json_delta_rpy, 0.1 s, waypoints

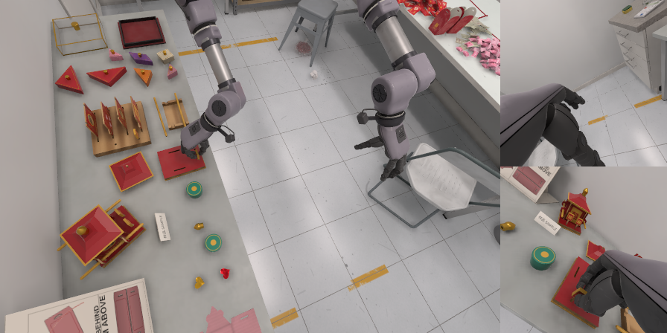R 242 -414 865, 1 0 -100, -23 -97 0, 8, tips 15 35 124, 21 58 125, 5 58 125, -12 43 56, -27 38 55. L 609 -15 1002, 0 0 -100, -100 0 0, 96, tips 15 12 123, 26 -105 124, 5 -106 125, -16 -106 122, -40 -102 103. Base. Camera 609 -538 1570, -29 32 -90, 58 81 10

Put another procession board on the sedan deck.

{"right": {"position": {"x": -8.0, "y": -6.5, "z": 23.8}, "grip": 0.22, "thumb": {"thumb_x": 0.0, "thumb_y": -6.8, "thumb_z": 0.0}, "index": {"index_x": 1.0, "index_y": 7.6, "index_z": 0.1}, "middle": {"middle_x": 0.0, "middle_y": 6.6, "middle_z": 0.0}, "ring": {"ring_x": 0.0, "ring_y": -2.5, "ring_z": 5.0}, "little": {"little_x": 0.0, "little_y": -1.0, "little_z": 3.0}}, "left": {"position": {"x": -0.1, "y": 0.1, "z": 0.0}}, "base": {"forward": 0.6, "left": 0.2, "turn_left": 0.0}}
